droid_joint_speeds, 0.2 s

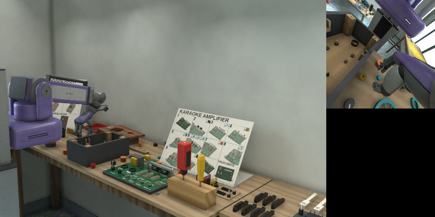R joints -17 78 24 11 -113 -162, 408 134 83, 0 1 -100, -100 -1 0, 36, tips 15 22 122, 24 73 123, 6 73 123, -9 31 78, -18 32 70. Torso joints 690. Base. Camera -685 -1486 646, 71 67 -21, 69 -72 3

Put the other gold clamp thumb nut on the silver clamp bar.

[0.02, -0.08, 0.008, -0.02, 0.07, -0.03, 0.61, 0.000, 0.000, 0.000, 0.000, 0.000, 0.000, 0.000, 0.000, 0.000, 0.000, 0.000, 0.000, 0.000, 0.000, 0.000, 0.000, 0.000, 0.000, 0.00]
